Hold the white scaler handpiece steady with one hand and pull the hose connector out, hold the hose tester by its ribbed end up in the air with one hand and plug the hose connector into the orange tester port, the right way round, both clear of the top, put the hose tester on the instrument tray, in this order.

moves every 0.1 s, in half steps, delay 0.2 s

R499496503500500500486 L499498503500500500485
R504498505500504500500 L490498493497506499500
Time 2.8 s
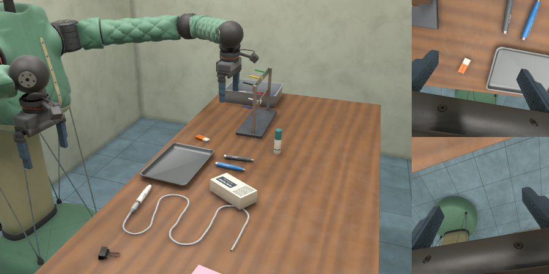C527 R392630471500600500457500410110e269592448 L514633585500600500457500410110e472593704

R512500508498512501472 L476502482497514497472
R528506513497524503500 L456506463494524496500
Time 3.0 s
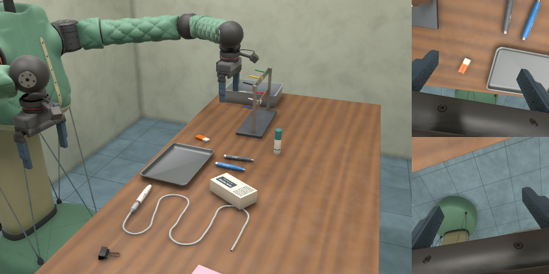C527 R393630471500600500457500410110e269592448 L514633584500600500456500410110e472593704

R543512517498536505484 L435512442489538496489
R558520521498544505500 L422518428489544496500e503520454
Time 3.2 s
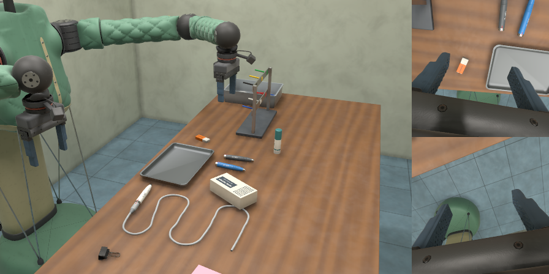C527 R395631472499600500451499413082e271592448 L510634582501600499450499413082e472594703

R566524524496550506486 L412522420489546496488e502520448
R570528527496552506500 L409522419487546495500e503526444
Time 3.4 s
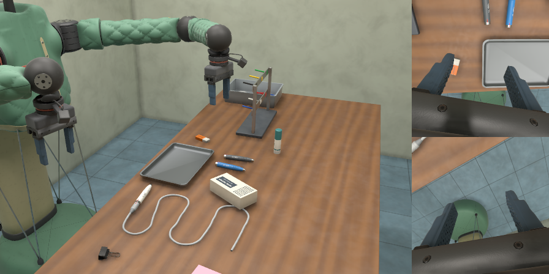C527 R400633473497600499439497421068e277592447 L503636574502600494437497422071e473596701

R573532528495552504488 L407526419487544495488e502532442
R573536528495550504500 L411528422489542494500e499530436
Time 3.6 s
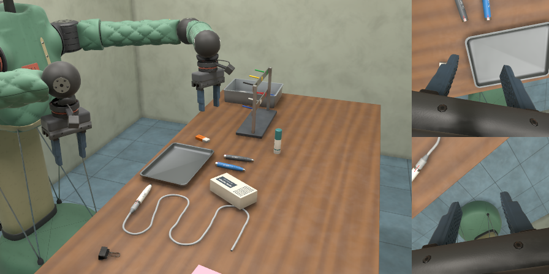C527 R408636476494600499425495434054e286591447 L493639565502599490425495434059e473597696

R573542528498550505500e600508511 L411532422489544496493e498536435
R569544525498550505500 L414532423488544497500e496536434
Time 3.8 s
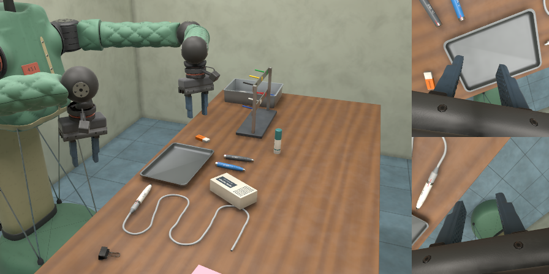C527 R416640479492600499413492451042e295590447 L484642556502599485415494448047e473600691

R565548525495550504500 L411538422487546495500
R555554523495550504500 L414548425487548495500
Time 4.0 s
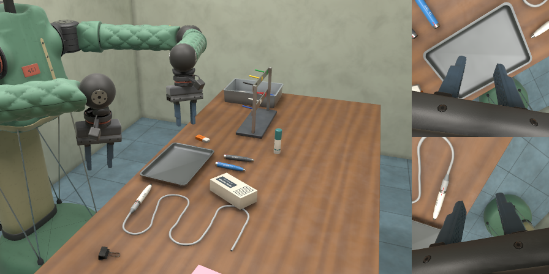C527 R424645481489599500406490468042e305591448 L474645547501598481407494463040e473603685

R548554522496550506497 L418550428486552493500
R537556518496548506500 L427560437486552493500e487552444
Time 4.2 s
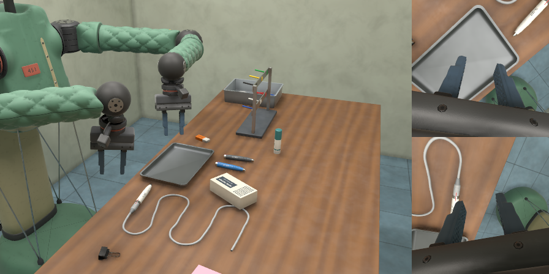C527 R431652484487599501402487486042e314592450 L465651538499597477402494480040e472606679

R529558515497544503500 L437566445487552495500e486554451
R518550511498532501500 L458556462488540497500e488550464
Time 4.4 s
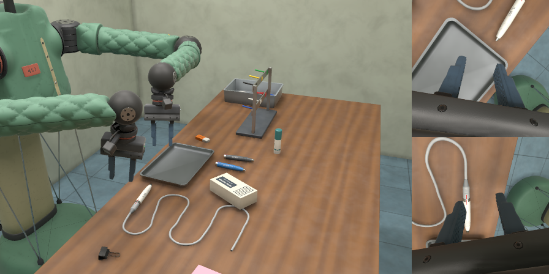C527 R436658486484599502401484506040e320594451 L456657530496596472400496501040e471611673

R506536508498518501500 L475542479492524497500
R502518504498510501500 L488522492495512498500
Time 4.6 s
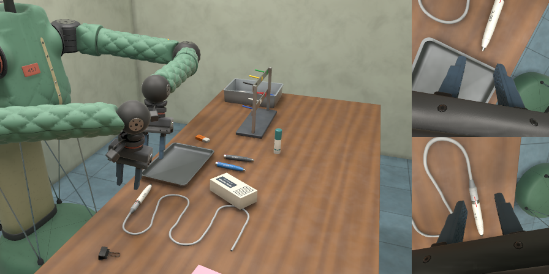C527 R439665487483599504404483521039e325596453 L450665524492595469402498519040e470616668

L494508501497506499500
hold
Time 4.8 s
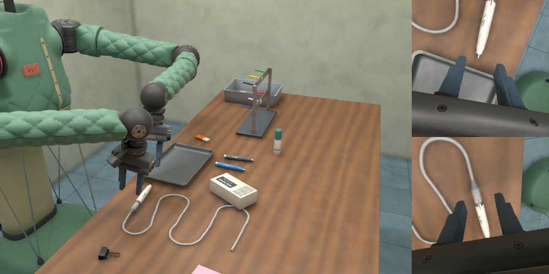C527 R439668487483598504405482526039e326598453 L448669522491594467404500526040e469619666

R499496503
hold
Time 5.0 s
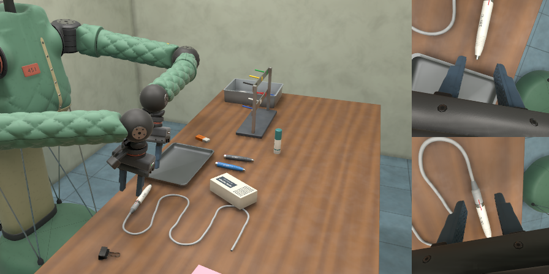C527 R439669487483598505405482527039e327599453 L448669522491594467404500528040e469621666

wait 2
R498494505 L497494503
R498492505
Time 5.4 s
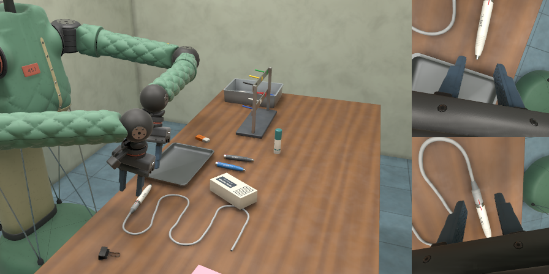C527 R439669487483598505405482527039e327599453 L448669522491594467404500528040e469621666

hold
R499496503
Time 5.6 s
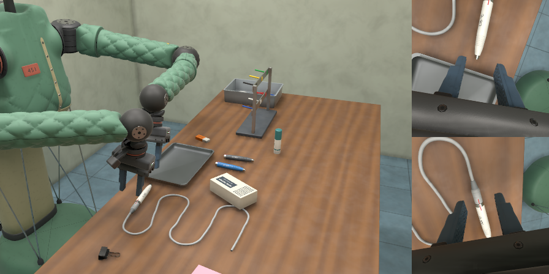C527 R439669488483598505405482527039e327599453 L448669522491594467404500528040e469621666

hold
L498498501500500500489
L497504495
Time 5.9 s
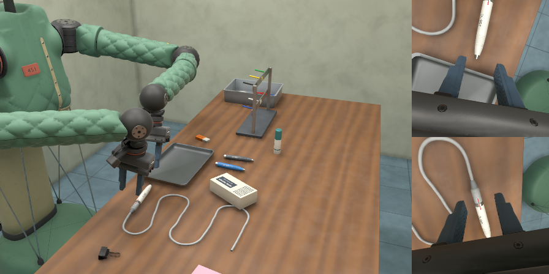C527 R439668488483598505405482527039e327599453 L448669522491594467404500528040e469621666

R499496503501500502497 L496512486500500500487
R498498501 L494526472500498500500
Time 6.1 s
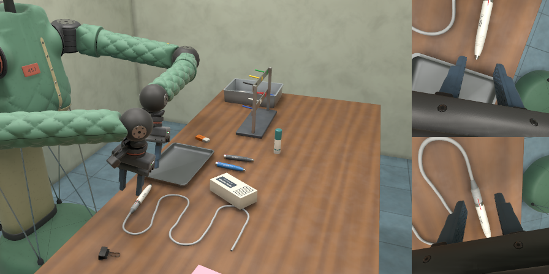C527 R439668488483598505405482527039e327599453 L448669522491594467404500528029e469621666

R498498501502500504497 L492538464
R497500499502500504500 L491544462
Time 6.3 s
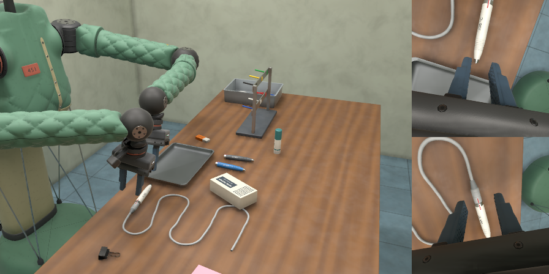C527 R439668488482598505406482527036e327599453 L447671520491594467404500527026e469622664

R499500498500500504500 L491544467
R499500498501500506500 L492538477
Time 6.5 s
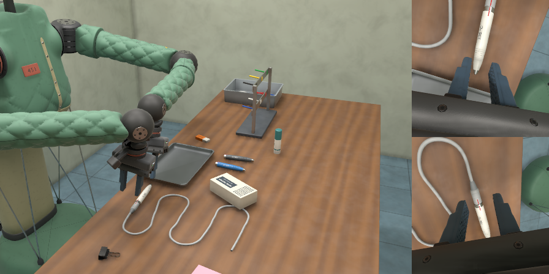C527 R439669487481598506406480527035e327599453 L446676515491594467404500527026e467624660

R499500498501498506497 L496528486
R499502498502498504500 L497518493
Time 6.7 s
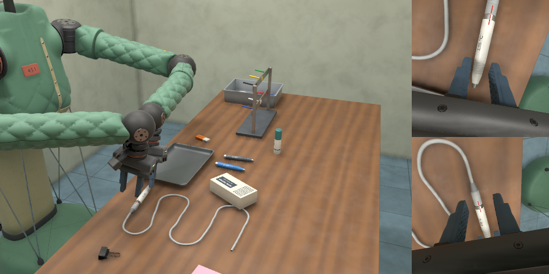C527 R439669487479598506406478527035e328599453 L446682512491594467404500527026e466627656

R500502496502500504500 L497510497e493508485
R500504496500500504500
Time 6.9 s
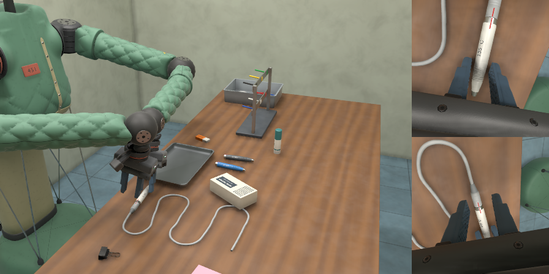C527 R439670486477597506406476526032e329599454 L446685510491594467404500527026e465629655

R501504497500500504496 L499498503500500500474
R499506498503500505500 L499498503
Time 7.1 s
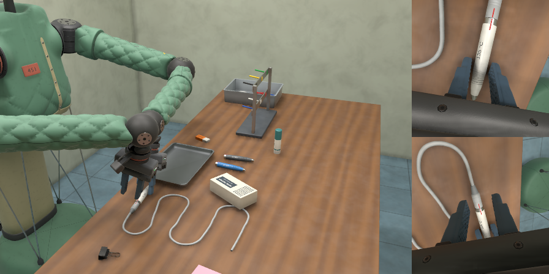C527 R440670485476597507407475526032e330599454 L445686510491594467404500527026e465629654

R500506500503500505500
R501506502500500504500
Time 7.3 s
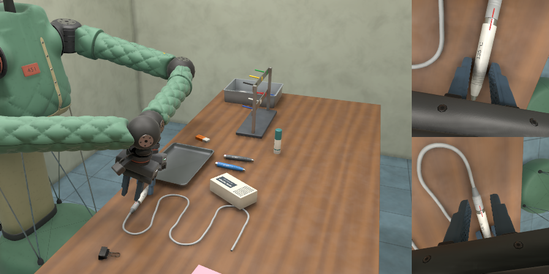C527 R440671485474596507407473526028e331600454 L445686510491594467404500527022e465629654

R502504504500500504500
R503504505502500504500
